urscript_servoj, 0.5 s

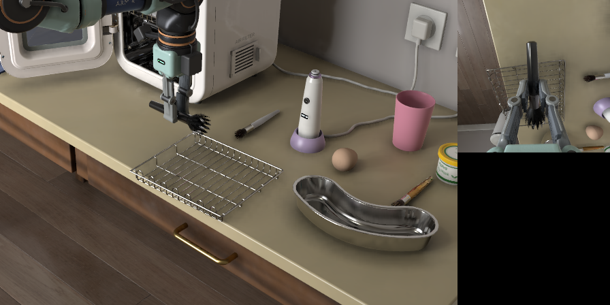R joints 6 4 81 1 -85 -95, 359 -37 101, 0 1 -100, 100 -3 0, 16. Torso joints 545. Camera -494 -884 778, 64 54 -54, 66 -75 4
servoj([0.1108, 0.0674, 1.4189, 0.0123, -1.4833, -1.6515])
rq_move(212)
set_torso([0.545])

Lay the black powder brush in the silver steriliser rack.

servoj([0.3129, 0.1023, 1.2874, 0.0010, -1.3862, -1.8521])
rq_move(255)
